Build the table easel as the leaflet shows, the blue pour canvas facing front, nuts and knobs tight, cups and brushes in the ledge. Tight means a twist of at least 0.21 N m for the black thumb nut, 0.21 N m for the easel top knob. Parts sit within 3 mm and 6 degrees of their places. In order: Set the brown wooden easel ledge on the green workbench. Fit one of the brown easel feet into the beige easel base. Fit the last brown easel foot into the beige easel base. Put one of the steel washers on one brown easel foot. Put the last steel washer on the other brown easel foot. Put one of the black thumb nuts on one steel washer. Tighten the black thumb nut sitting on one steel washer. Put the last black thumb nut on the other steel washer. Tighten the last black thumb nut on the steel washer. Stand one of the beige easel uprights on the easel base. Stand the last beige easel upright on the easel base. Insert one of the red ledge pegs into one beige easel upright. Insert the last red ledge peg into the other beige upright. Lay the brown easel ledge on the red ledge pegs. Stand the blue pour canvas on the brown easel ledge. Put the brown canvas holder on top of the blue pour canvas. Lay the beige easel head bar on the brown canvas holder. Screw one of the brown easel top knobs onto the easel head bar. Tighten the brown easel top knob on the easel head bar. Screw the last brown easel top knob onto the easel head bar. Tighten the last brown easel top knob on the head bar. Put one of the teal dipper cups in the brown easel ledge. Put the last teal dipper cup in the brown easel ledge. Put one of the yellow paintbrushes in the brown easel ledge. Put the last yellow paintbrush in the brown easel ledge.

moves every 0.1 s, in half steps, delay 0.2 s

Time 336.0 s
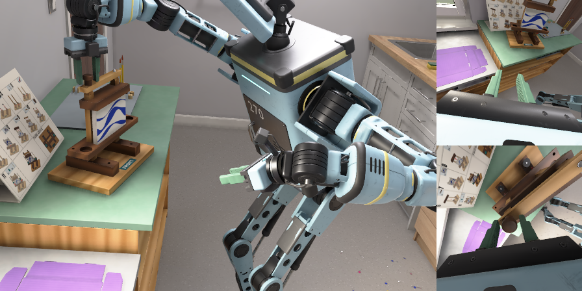C527 R415612557500600500565500576042e460568620 L517631470429549550557500582032e632614448

R500500500500392502500
R500500500500392502500
R500500500500392500500
R500500500500392500500
R500500500500394500500
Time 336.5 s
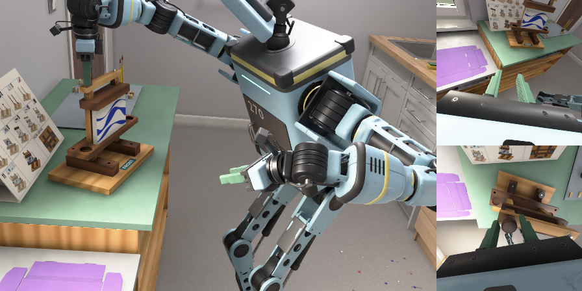C527 R415612557500600500470500595042e459571620 L517631470429549550557500582032e632614448

R500500500502392500500e500504498
R500500500500392502500
R500500498500392502500
R500502500500392500500
R500500500502392500500
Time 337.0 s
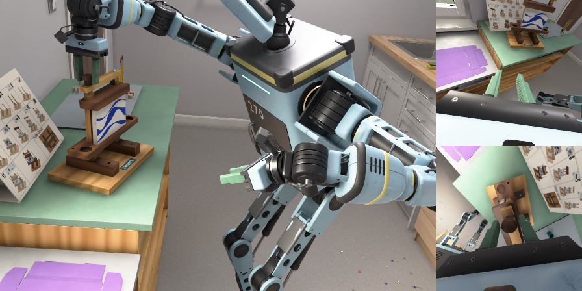C527 R415612557499600499404500526042e458573621 L517631470429549550557500582032e632614448

R500500500502394500500
R500500500500394500500
R500500500500392500500
R500500500500392500500e500500498
R500500500502404500500
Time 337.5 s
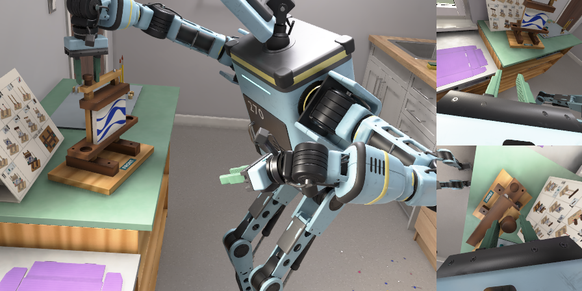C527 R415612557500600499425500434042e457576620 L517631470429549550557500582032e632614448

R500500500502426500500
R500500500500452500500
R500500500500478500500
R500500500
hold
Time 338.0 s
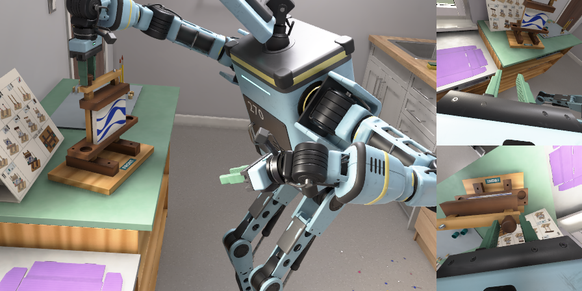C527 R415612557500600500484500401042e456576620 L517631470429549550557500582032e632615448

R500500500500502500460
R500500500500502500460
R500500500500500500460
R500500500500500500471
hold
hold
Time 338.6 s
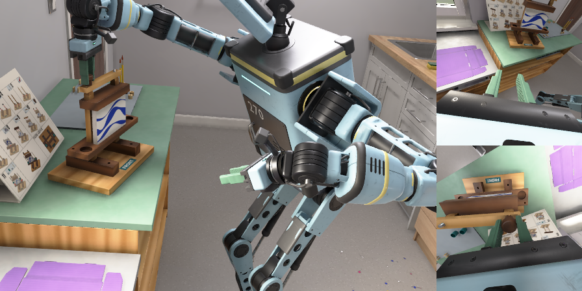C527 R415612557500600500484500401029e456576620 L517631470429549550557500582032e632615448

R500500500500512500500
R500500500500532500500
R500500500498560500500
R500500500498586500500
R500500500498600500500
R500500498500606500500
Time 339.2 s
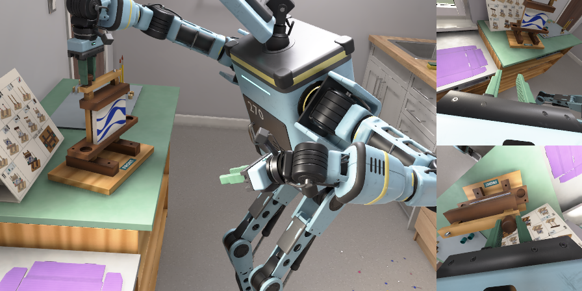C527 R416612557500600500461500408028e456576620 L517631470429549550557500582032e632615448

R498500498498606500500
R500500500498608500500e503488504
R500500500498608500500
R500500500500606500500
R498500500500608500500
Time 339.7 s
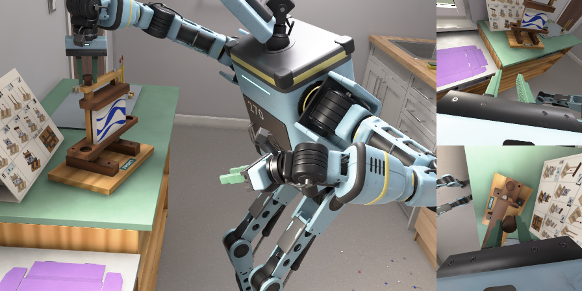C527 R416612557500600500402500480028e457575620 L518631470429549550557500582032e632614448

R500500500500606500500
R500500500500606500500
R500500500500606500500e506488499
R500500500500608500500
R500500500500608500500
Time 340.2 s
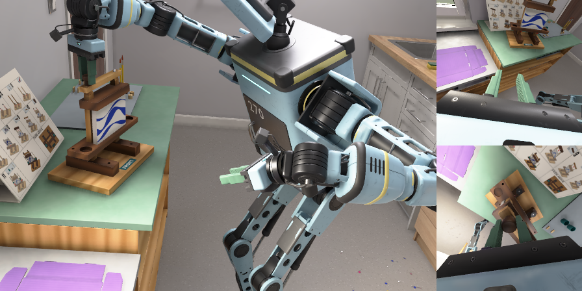C527 R415612557500600500429500570028e458573620 L517631470429549550557500582032e632614448

R500500500498608500500
R500500500498608500500
R500500498498608500500
R500500498498608500500e505486495
R500500498498606500500
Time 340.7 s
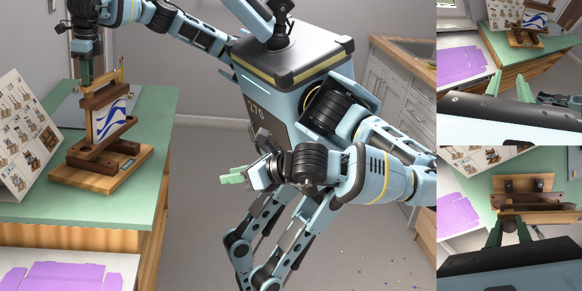C527 R415612557500600500520500598028e459570620 L517631470429549550557500582032e632614448

R500500500498608500500
R498500500498608500500
R498500500500608500500
R500500500500598500500
R500500500500578500500
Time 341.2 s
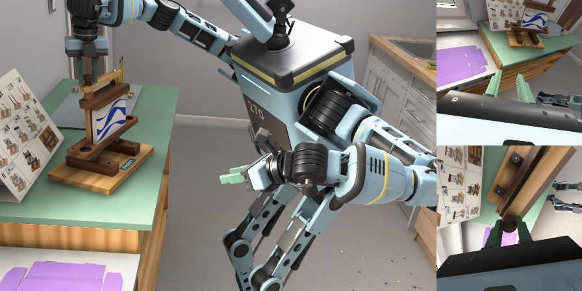C527 R415612557500600500593500537029e460567620 L517631470429549550557500582032e632614448

R500500500500550500500
R500500500
hold
hold
R500500500500502500514
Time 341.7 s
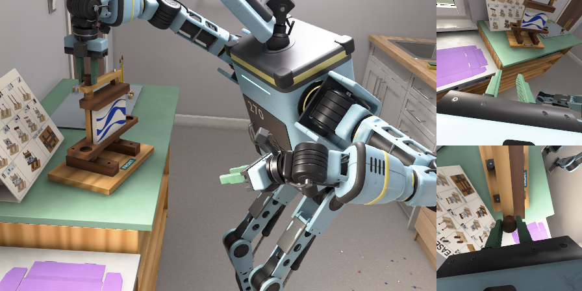C527 R415612557500600501598500480029e461566619 L517631470429549550557500582032e632614448

hold
hold
hold
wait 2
R500486500
R500472500
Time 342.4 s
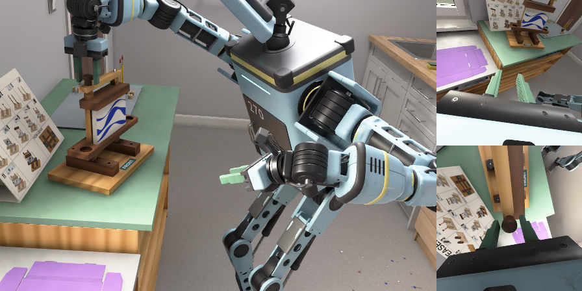C527 R415612557500600501598500480042e461566619 L517631470429549550557500582032e632614448

R499460504
R498456514500494500500
R490470538502480500500e505486517
R482490564504468499500e499492541
R480500576504464499500e495496556
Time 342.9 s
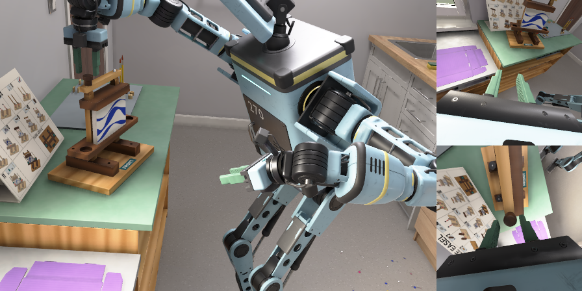C527 R415605558500600500598500481042e463564618 L517631470429549550557500582032e632614448

R481500578504462501503
R480500576504460501500
R480500576504460501503
R478500577504462501500
R478500577504462499500
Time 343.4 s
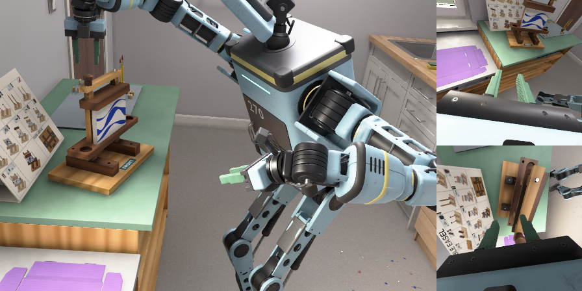C527 R410603577499600504599501514045e462563632 L517631471429549550557500582032e632614448

R478502577506462499500
R480500576506462499500
R480500576506462499500
R480500576506462499500
R480500576506462499500
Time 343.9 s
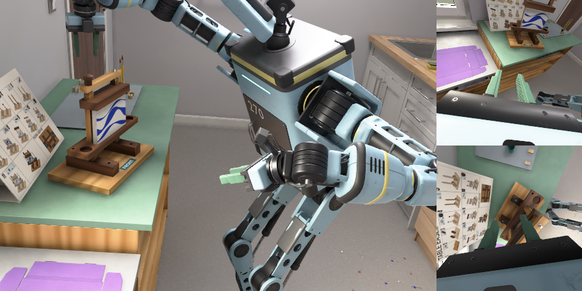C527 R404603597497600507588499548046e462565645 L517631470429549550557500582032e632614448

R482500576506462499500
R485500578506460499500
R487500579506460499500
R489500579506462499500e512502536
R491500579508462497500
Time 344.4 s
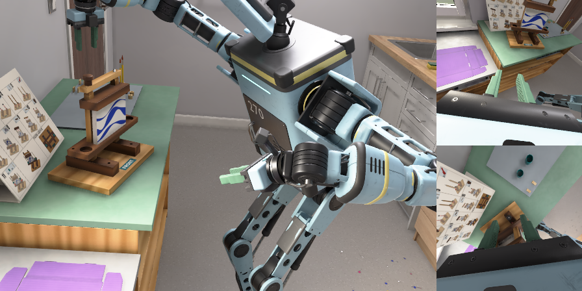C527 R398603618495599510565495576046e463568655 L517631470429549550557500582032e632614448

R495498578508462497500
R497498578508462497500
R497502580508462497500
R497502578508462497500
R497500580508462497500
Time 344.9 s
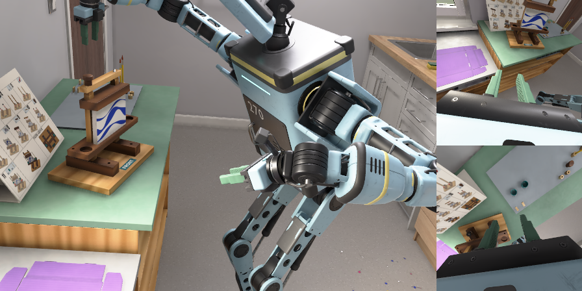C527 R395603639493599514534489593046e466570665 L517631470429549550557500582032e632615448

R497500578506462497500
R497500580508462497500
R495500580508462497500
R497498580507462495500
R497500580509462494500
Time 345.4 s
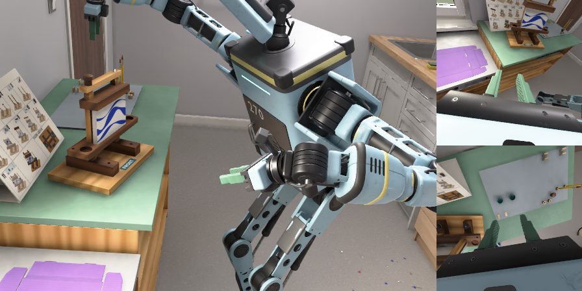C527 R394603660490598517499482598046e470573675 L517631470429549550557500582032e632615448

R497500578509462494500
R496502576509462494500
R500508573509462494500
R502516571507462495500e506524523
R503524566507462495500
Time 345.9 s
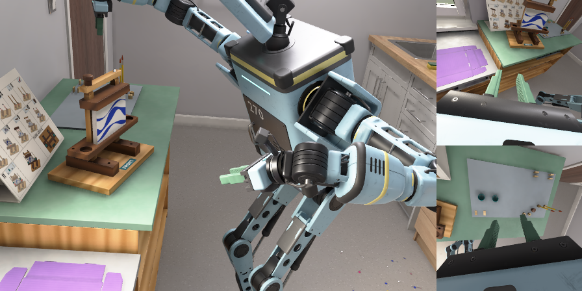C527 R393602681488597521464476590046e472575679 L517631470429549550557500582032e632615448

R505532564509462494500
R505538556511464492500
R507544552509464492500
R508552549509462492500
R512558547509462492500
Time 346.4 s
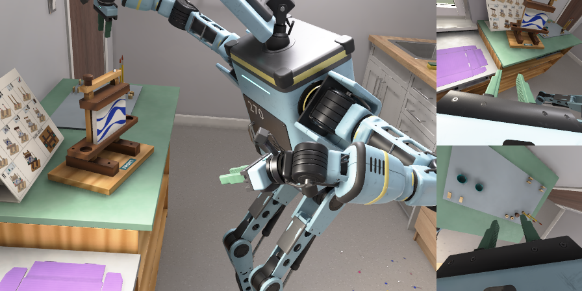C527 R393609699486596524434473570046e474582686 L517631471429549550557500582032e632614448

R512562545509464492500
R511562543509464492500e519544529
R511562543509464492500e521544527
R514562544509464492500
R514562544511464492500
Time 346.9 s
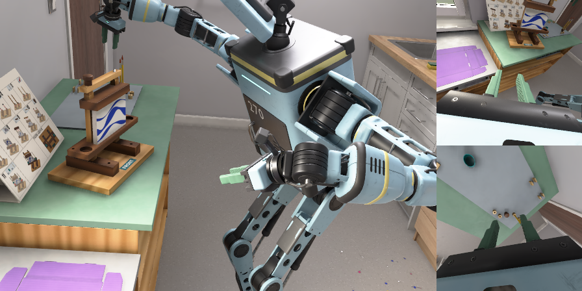C527 R396625712484595527413474541046e480591694 L518631470429549550557500582032e632614448

R514564544511464492500
R511562543509464490500
R512562545511464490500
R514564544511464490500
R514564544511464490500
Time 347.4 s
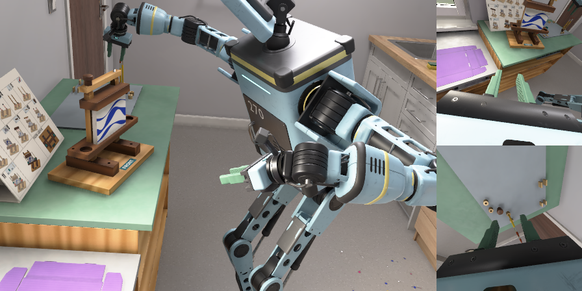C527 R399641724482594530402479507046e486600700 L518631470429549550557500582032e632614448

R514562544511464490500
R513560542511464490500
R514562544511464490500
R512562545511466490500
R511558539509470490500
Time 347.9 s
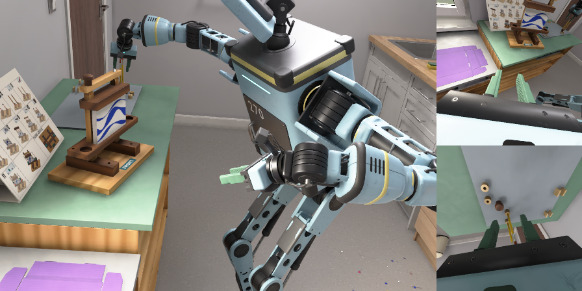C527 R402659736480592533405489472046e489604703 L517631470429549550557500582032e632614448

R507554531507474493500
R505544519506484497500
R503534508
R500518500
hold
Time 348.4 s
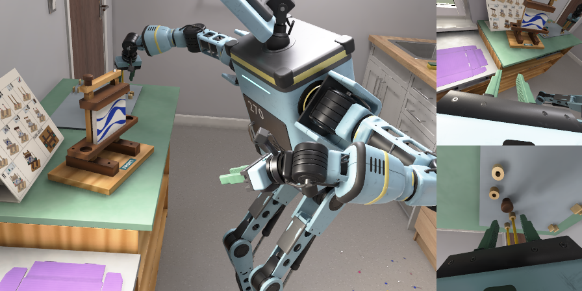C527 R404674745478591535414499449046e488606702 L517631470429549550557500582032e632614448

hold
hold
R500510498498500498500
R499520496
R498528498
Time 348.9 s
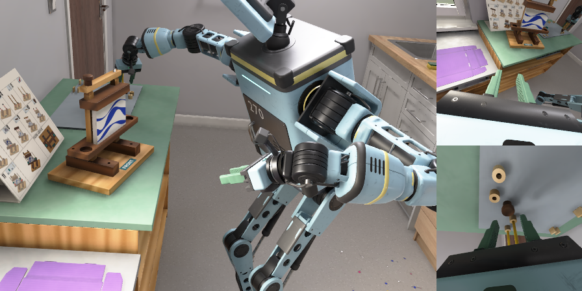C527 R404677745478591535414499448046e488607702 L517631470429549550557500582032e632614448

R500530500
R500530500
R500524502
R500514500
hold
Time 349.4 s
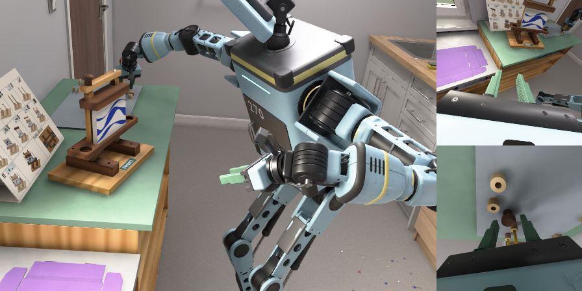C527 R404684744479591534414499448046e484608699 L517631470429549550557500582032e632614448

R500500500
R500500502500500500460
R500500500500500500460
R500500500500500500460
R500500500500502500468
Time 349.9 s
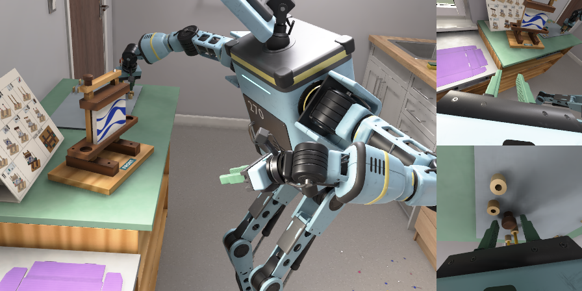C527 R404686744479591534414499448039e483609698 L517631470429549550557500582032e632614448

hold
hold
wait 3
R500486500
R501474496500498498500
R503466479500492498500
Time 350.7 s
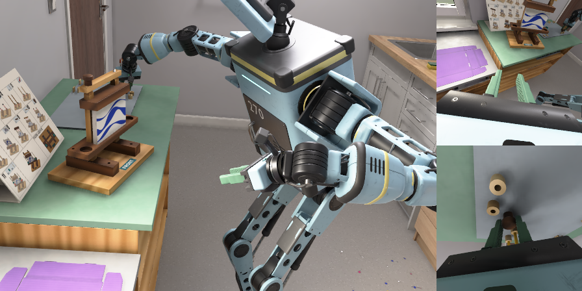C527 R404686744479591534414499449028e483609698 L517631470429549550557500582032e632614448

R503462457498486498500
R507456432497478496500
R509452411497470494500
R510450401497468496500
R511450399495468495500
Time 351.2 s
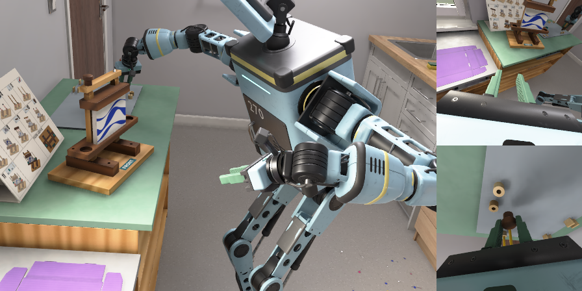C527 R405676736477592532420500440028e492607704 L517631471429549550557500582032e632614448

R511450399495466495500
R511452399495466495500
R511452399495466495500
R509450397495466495500
R511450397497466492500
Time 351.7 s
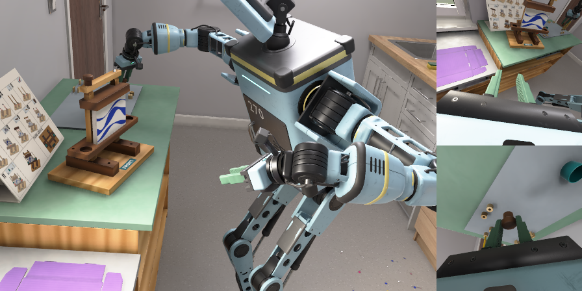C527 R409662710472594522441501419028e501608709 L517631470429549550557500582032e632614448

R511450399497466492500
R511450399495466495500
R511450397495466495500
R511450399497466496500
R511448397498466498500
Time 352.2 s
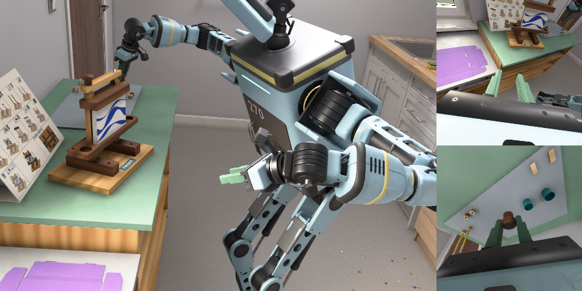C527 R412648683472595510469501405028e499606708 L517631470429549550557500582032e632614448

R511448399496468501500
R510450401496468503500
R510450401499466504500
R510448401499466504500e463474476 Le500500498
R512448401499468504500e462470470
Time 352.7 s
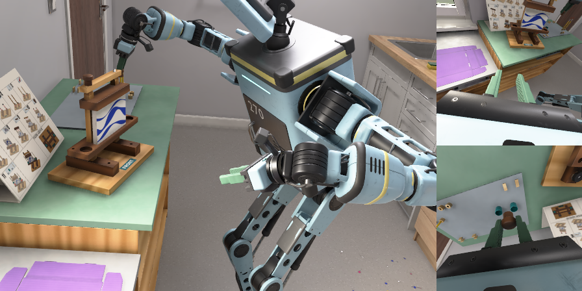C527 R416635656471596499499499400028e491602704 L517631470429549550557500582032e632614448

R510446401497468507500e462466468
R512450401499466506500
R512446401499466504500
R512448401497468505500
R510448401497468507500
